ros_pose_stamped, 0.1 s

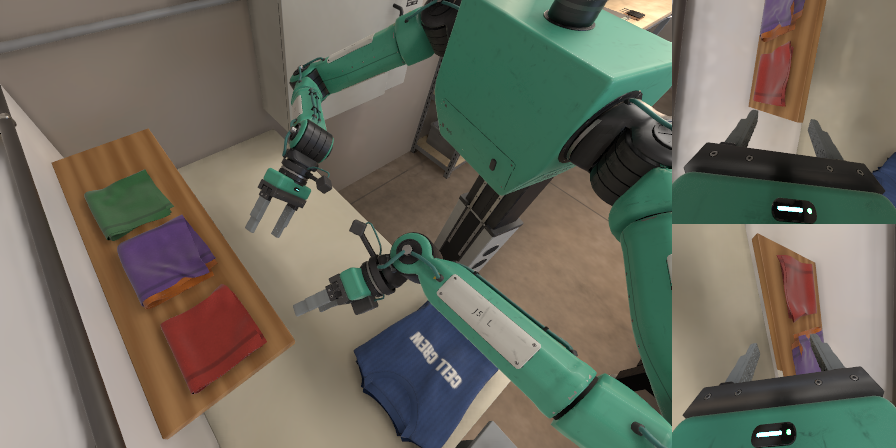R 609 -36 1213, 68 42 -60, 60 15 79, 75. L 580 165 1216, 81 -16 -57, -59 -16 -79, 75. Base. Camera 657 366 1776, -28 -51 -81, -91 41 5
right_pose: {position: {x: 0.6093, y: -0.0364, z: 1.2127}, orientation: {x: 0.506, y: 0.737, z: 0.409, w: 0.183}}
right_gripper: {position: 0.0752}
left_pose: {position: {x: 0.5799, y: 0.1652, z: 1.2156}, orientation: {x: -0.650, y: 0.603, z: -0.395, w: 0.242}}
left_gripper: {position: 0.0746}
base: {forward: 0.0000, left: 0.0000, turn_left: 0.000}

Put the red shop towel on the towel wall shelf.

right_pose: {position: {x: 0.5952, y: -0.0597, z: 1.2118}, orientation: {x: 0.505, y: 0.738, z: 0.408, w: 0.183}}
right_gripper: {position: 0.0920}
left_pose: {position: {x: 0.5675, y: 0.1765, z: 1.2145}, orientation: {x: -0.649, y: 0.603, z: -0.395, w: 0.242}}
left_gripper: {position: 0.0926}
